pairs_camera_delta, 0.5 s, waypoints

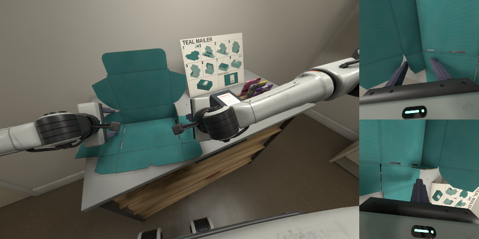R 41 -12 510, -18 -7 98, -10 -99 -9, 0. L -284 10 511, -13 -4 99, 13 99 6, 77. Base. Head -10 46. Camera 420, 0 -70 -72

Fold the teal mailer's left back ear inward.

R: position x=-19 y=+3 z=-4 rotation rx=+4.7 ry=+2.3 rz=-0.1 grip=+62 | L: position x=+0 y=+12 z=+7 rotation rx=-2.4 ry=+0.1 rz=+0.3 grip=-2 | base forward=+0 left=+0 turn_left=+0.0 | head pan=+0.1 tilt=+0.0
